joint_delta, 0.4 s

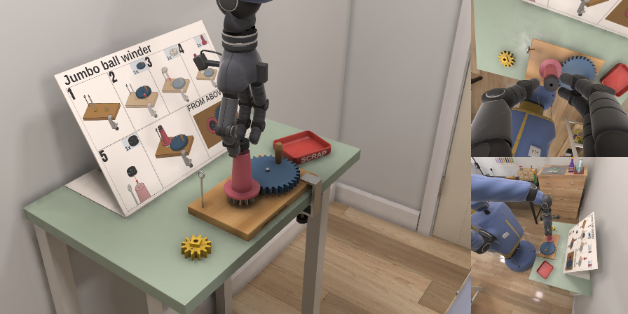R joints 161 8 -132 112 -35 55 -95, 588 56 160, 0 0 -100, 35 -94 0, 35, tips 0 -30 176, 15 28 178, -15 28 177. Torso joints 319. Base. Camera -44 681 651, 62 -60 -51, -70 -71 -1

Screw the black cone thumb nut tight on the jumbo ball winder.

R534474448506591509133501t500500500i500500500m500500500 B500500500
